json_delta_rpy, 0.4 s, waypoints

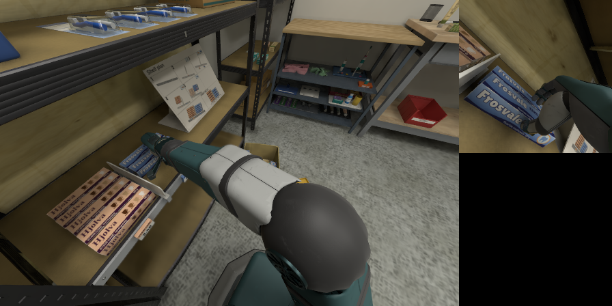R 166 696 681, 15 45 -88, 6 88 47, 47, tips 15 16 125, 21 78 125, 4 79 126. Base. Head 35 49. Camera 3 218 1129, 54 38 -75, 58 -81 0

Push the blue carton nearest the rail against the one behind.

{"arm": {"position": {"x": 9.8, "y": 3.9, "z": -0.6}, "rotation": {"roll": 0.0, "pitch": 0.1, "yaw": -0.6}, "grip": 0.50, "thumb": {"thumb_x": 0.0, "thumb_y": -0.7, "thumb_z": 0.0}, "index": {"index_x": 0.0, "index_y": 0.2, "index_z": 0.0}}, "base": {"forward": 0.1, "left": 0.0, "turn_left": 0.0}, "head": {"pan": -0.1, "tilt": 0.0}}
